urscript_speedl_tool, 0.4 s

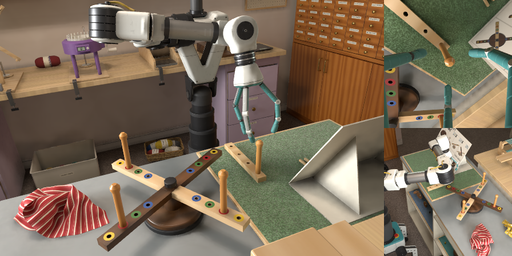R 167 425 776, 15 97 -21, 55 -26 -79, 85, tips 0 -49 199, 42 24 199, -42 25 199. Base. Camera 588, -3 46 89, 100 6 0

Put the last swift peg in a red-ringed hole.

speedl(in_tool([0.001, -0.014, 0.121, 0.00, 0.00, 0.00]), a=5)
rq_move(180)
set_thumb([0.000, 0.041, 0.000])
set_index([-0.033, -0.021, 0.000])
set_middle([0.035, -0.019, 0.000])
set_base([0.000, 0.000, 0.000])
